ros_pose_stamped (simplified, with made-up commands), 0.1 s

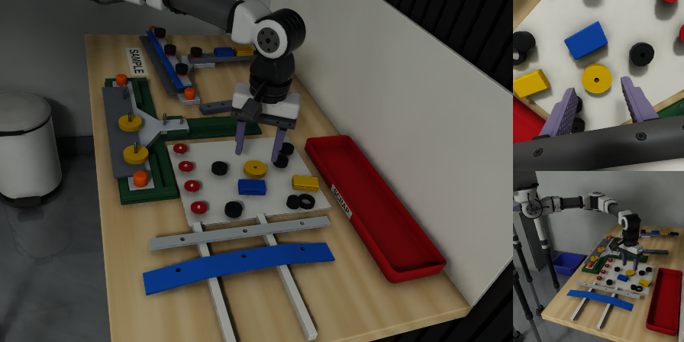R 770 -3 50, -1 -1 -100, -92 40 0, 56. Base. Camera 512 -601 536, 31 71 -64, 95 -29 15
pose: {position: {x: 0.7699, y: -0.0033, z: 0.0495}, orientation: {x: 0.546, y: -0.838, z: 0.003, w: 0.007}}
gripper: {position: 0.0559}
base: {forward: 0.0000, left: 0.0000, turn_left: 0.000}

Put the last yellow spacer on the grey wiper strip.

pose: {position: {x: 0.7724, y: -0.0040, z: 0.0461}, orientation: {x: 0.548, y: -0.836, z: 0.005, w: 0.004}}
base: {forward: -0.0002, left: 0.0001, turn_left: 0.000}
